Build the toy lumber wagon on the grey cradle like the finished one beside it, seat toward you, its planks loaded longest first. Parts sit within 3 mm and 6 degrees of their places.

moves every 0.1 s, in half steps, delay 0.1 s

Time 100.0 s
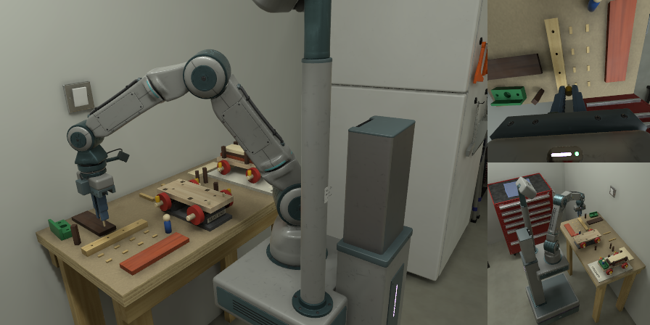C521 R402619480499600500574501433012e482524468

R608490531
R608496531
R608500531500498497500
R608504531
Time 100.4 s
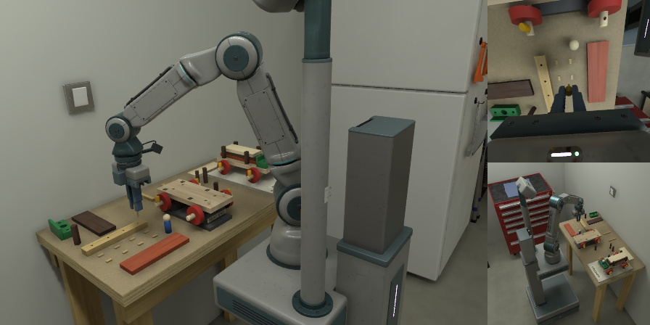C521 R425618486499600500575501434012e500517470

R608506531500498500500
R607510529500498500500
R600512528
R578512523
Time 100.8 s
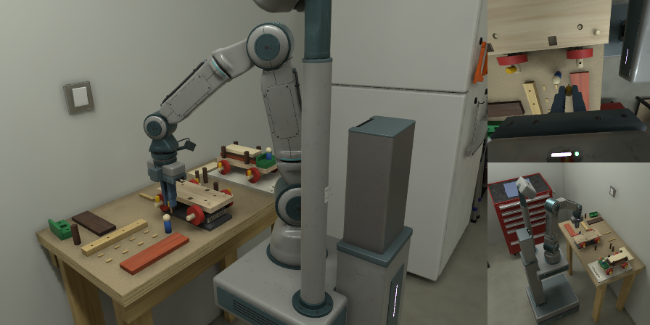C521 R446620492499600500576501435012e518513471

R553510515
R529506509
R512502505500498500500
R502500501
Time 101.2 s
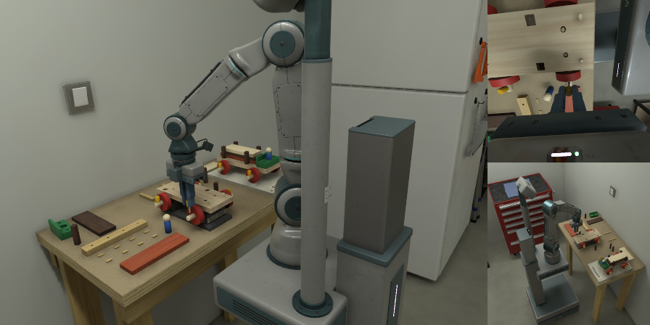C521 R454621494499600500576501435012e523513471

hold
hold
R500502500
R500506500
